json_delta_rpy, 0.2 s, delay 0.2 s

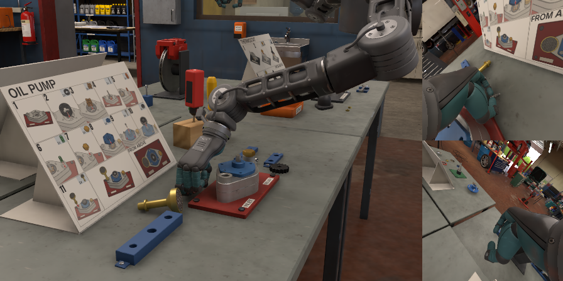R 441 -417 388, 1 -1 -100, 100 2 1, 13, tips 17 27 107, 17 67 108, 6 43 74, -10 41 66. L 491 518 -1, 0 1 -100, -58 -82 -1, 0, tips 17 -35 105, 18 -57 108, 7 -44 69, -10 -41 62. Base. Camera 397 1468 417, 6 -96 -29, -100 -6 1

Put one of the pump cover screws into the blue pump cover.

{"left": {"grip": 0.00}}
